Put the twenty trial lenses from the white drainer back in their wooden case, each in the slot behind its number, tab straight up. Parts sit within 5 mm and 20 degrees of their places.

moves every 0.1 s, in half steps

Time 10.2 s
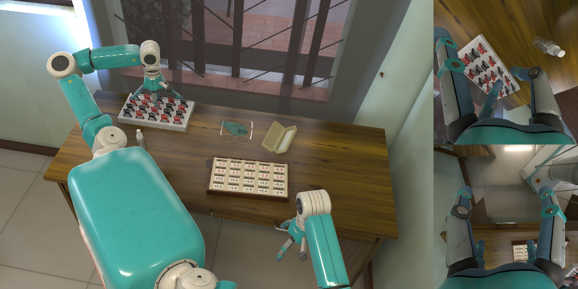C548 R555755382500600500448500586126t500427623i572500623m500572623r428500623e557724314 L436749533500600500500500400020t500520623i594500611m500486622r406500611e366701515

L399524533500518500500t500494498i501500499m500504498r499500499
L396520532500516500500t500493498i499500501m500505497r501500501
L398514529500516500500i496500503m500506497r504500503
L403510524500514500500i495500504r505500504
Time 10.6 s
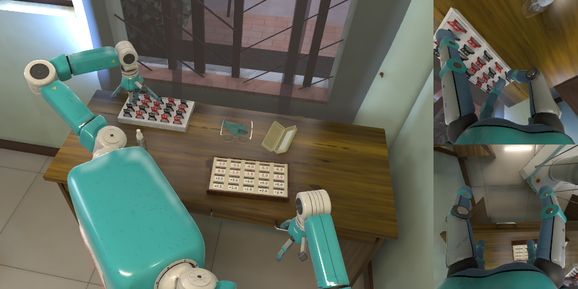C548 R555755382500600500448500586126t500427623i572500623m500572623r428500623e557724314 L414754540501600500488500401007t500512620i591500613m500492619r409500613e353699501

L410506520500512500500t500504502i505500496m500495503r495500496
L425504515500510500500t500504503i506500495m500492504r494500495e475506463
L441506511500508500500i504500496r496500496e482508473
L463510506i503500497r497500497e488506482
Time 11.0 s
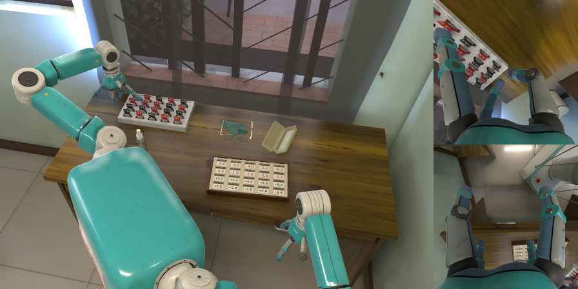C548 R555755382500600500448500586126t500427623i572500623m500572623r428500623e557724314 L398756544501600500480500402015t500515623i594500611m500487622r406500611e347699492

L479510505500502502500i503500497m500498501r497500497
L490508502i502500498r498500498
hold
Lr498500498
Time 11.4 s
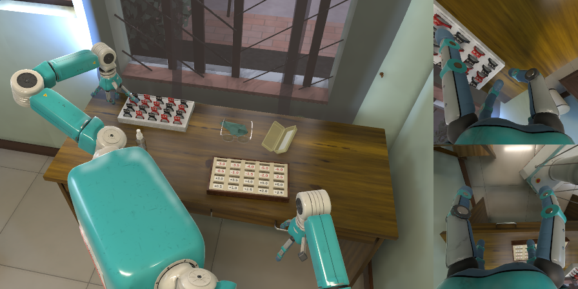C548 R555755382500600500448500586126t500427623i572500623m500572623r428500623e557724314 L395758545500600500479500402017t500515623i592500612m500485623r408500612e346700491

Li502500498r498500498
Li502500498r496500496
Li502500498
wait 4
L500496498
hold
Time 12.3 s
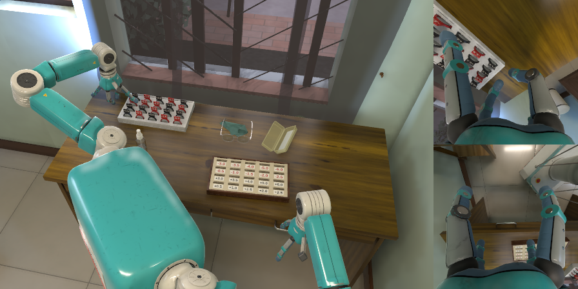C548 R555755382500600500448500586126t500427623i572500623m500572623r428500623e557724314 L395758544500600500479500402017t500515623i590500614m500485623r408500612e346700491

hold
hold
L497498507
L497500515
L498508519
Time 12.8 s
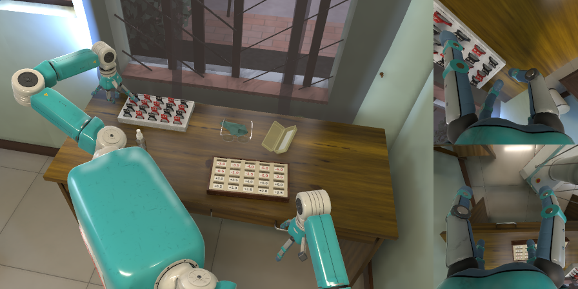C548 R555755382500600500448500586126t500427623i572500623m500572623r428500623e557724314 L395758546500600500479500402017t500515623i590500614m500485623r408500612e346700492

L498520517
L497536515
L497548515
L497544515502498500500
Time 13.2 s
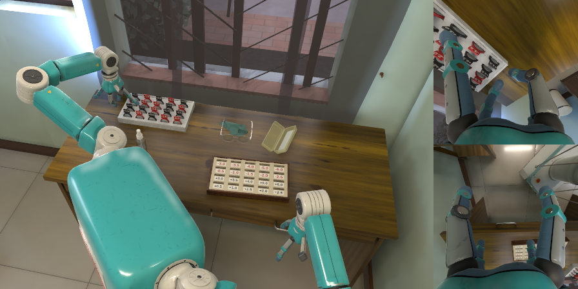C548 R555755382500600500448500586126t500427623i572500623m500572623r428500623e557724314 L394767550500600500479500402017t500515623i590500614m500485623r408500612e348700495

L497532513
L495524507
L498520502
L500512502
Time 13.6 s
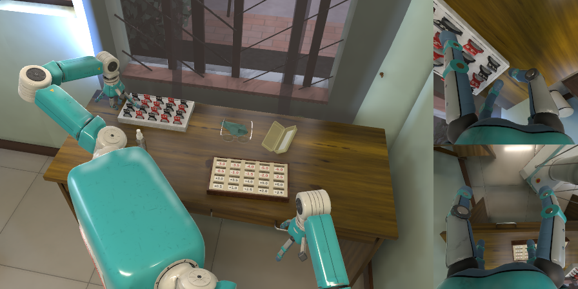C548 R555755382500600500448500586126t500427623i572500623m500572623r428500623e557724314 L394772552500600500480500402017t500515623i590500614m500485623r408500612e349700497

hold
hold
hold
L500498498
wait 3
L506500507
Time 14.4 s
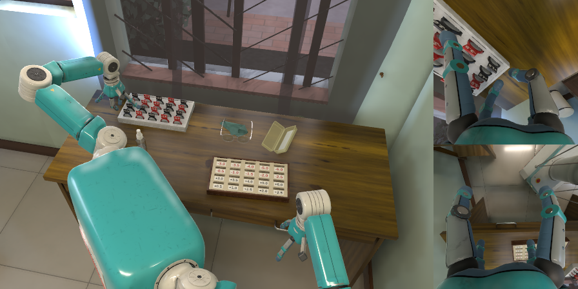C548 R555755382500600500448500586126t500427623i572500623m500572623r428500623e557724314 L394773552500600501480501402017t500515623i590500614m500485623r408500612e349700497

L513502513
L519506518
L521510520
L518518516
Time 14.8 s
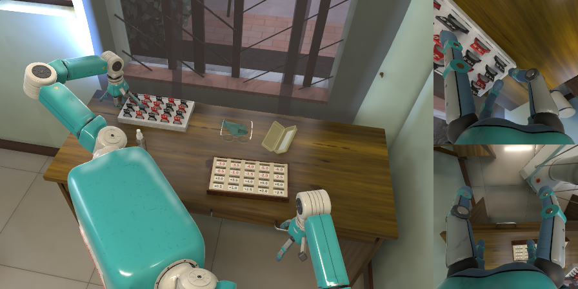C548 R555755382500600500448500586126t500427623i572500623m500572623r428500623e557724314 L397774555500600501480501402017t500515623i590500614m500485623r408500612e353701502

L513524511t500495500i506500495m500504500
L506530507m500505500
L500532502t500495500m500505500e505510511
L500524500t500495500i503500497m500505500
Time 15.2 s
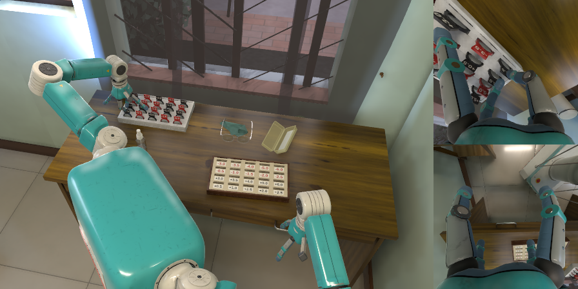C548 R555755382500600500448500586126t500427623i572500623m500572623r428500623e557724314 L400781557500600500480500402008t500511623i595500610m500489623r408500612e355702506

L500514500t500495500m500505500
L500506498t500495500m500506500
Lt500495500m500506500
Lt500497498i502500498m500505497r496500497
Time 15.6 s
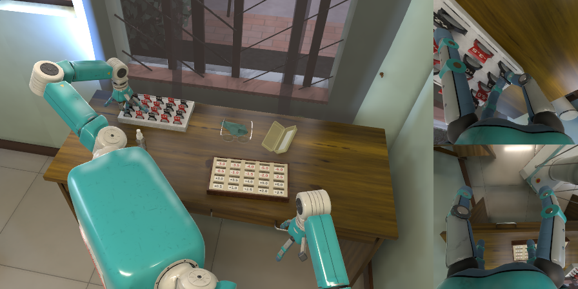C548 R555755382500600500448500586126t500427623i572500623m500572623r428500623e557724314 L400783557500600501480501402001t500506624i593500611m500492625r408500612e355703506

Lt500494495i500500499m500511492r499500499
Lt500493495i497500503m500512492r503500502
L498490500t500491495i495500504r505500504
L500478500i495500503r505500504
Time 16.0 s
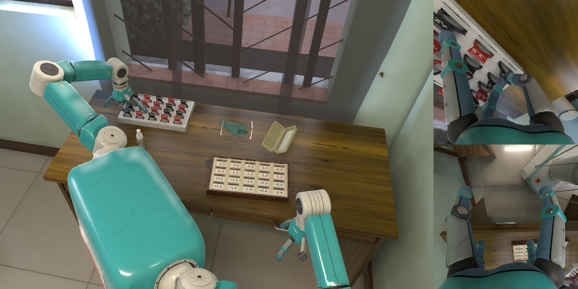C548 R555755382500600500448500586126t500427623i572500623m500572623r428500623e557724314 L400783557500600500480500402000t500506623i590500614m500493623r409500613e355702506

L500460498t500492496i496500503r505500504
L502444498i496500502r506500504
L509432494i495500503
L520428489
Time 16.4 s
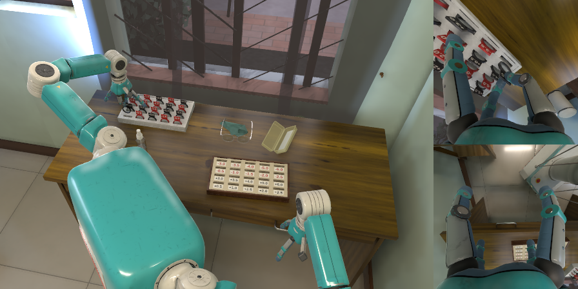C548 R555755382500600500448500586126t500427623i572500623m500572623r428500623e557724314 L401772557500600501480501402000t500506623i584500618m500493623r416500618e354701504

L536438479i495500503r503500502
L555452469r504500502
L574466456498498500500e516508523
L588474447
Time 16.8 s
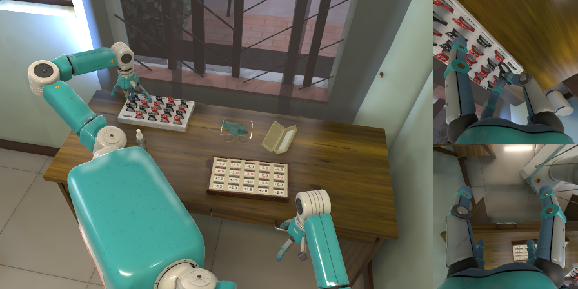C548 R555755382500600500448500586126t500427623i572500623m500572623r428500623e557724314 L412762550500600500481500402000t500506623i580500620m500493623r420500620e355701506

L594482444r502500501
L595486441r503500501
L595490441500498500500
L595492439
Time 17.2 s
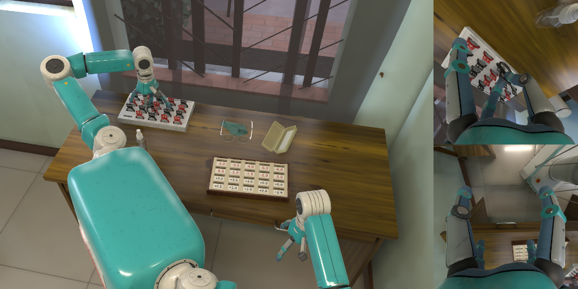C548 R555755382500600500448500586126t500427623i572500623m500572623r428500623e557724314 L433759537500600500481500402000t500506623i579500621m500493623r423500621e364702515

L594492437500498498500r502500501
L593492438500498498500
L593494438500498500500
L592496436500498500500
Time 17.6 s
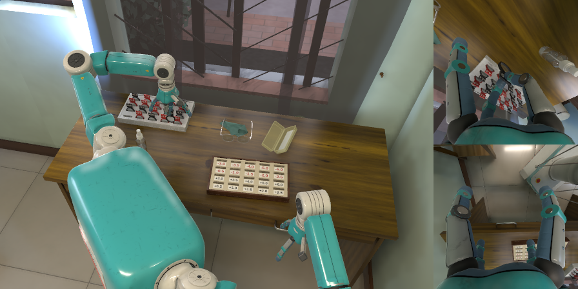C548 R555755382500600500448500586126t500427623i572500623m500572623r428500623e557724314 L454758524500600500483500402000t500506623i579500621m500493623r424500622e381705526

L592496434e603508536
L590494434500498500500e609502527
L590494434500496500500
L589498432
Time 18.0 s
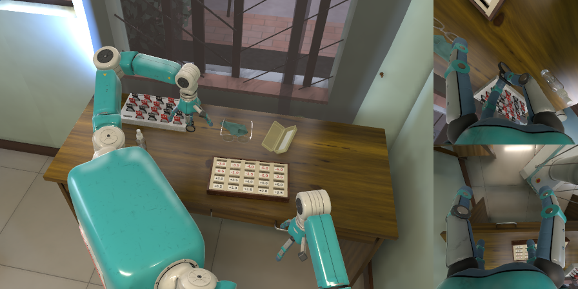C548 R555755382500600500448500586126t500427623i572500623m500572623r428500623e557724314 L474757509499600500484500401000t500506623i579500621m500493623r425500622e405706532

L587500433500498498500
L587500431
L586500429e612502479
L586504427500498500500e608496469
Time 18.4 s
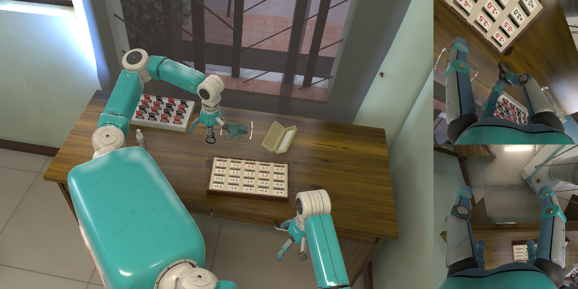C548 R555755382500600500448500586126t500427623i572500623m500572623r428500623e557724314 L493758494500600500485500401000t500506623i579500621m500493623r425500622e430708530

L584508428
L584510428500498498500
L582516428
L578518429
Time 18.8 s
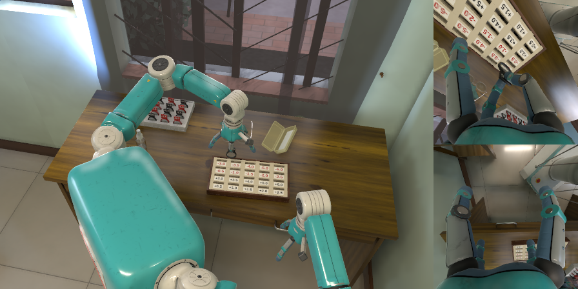C548 R555755382500600500448500586126t500427623i572500623m500572623r428500623e557724314 L512761479500600499487499401000t500506623i579500621m500493623r425500622e453709520

L571524435
L559530445502498498500
L540538460
L525540474
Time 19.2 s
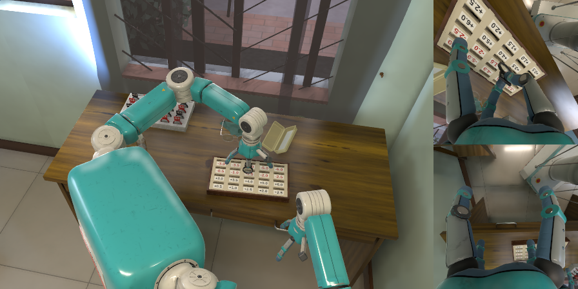C548 R555755382500600500448500586126t500427623i572500623m500572623r428500623e557724314 L525768467500600500488500401000t500506623i579500621m500493623r425500622e467713510

L510536490
L502528498500500500500
L498516498
L500504498
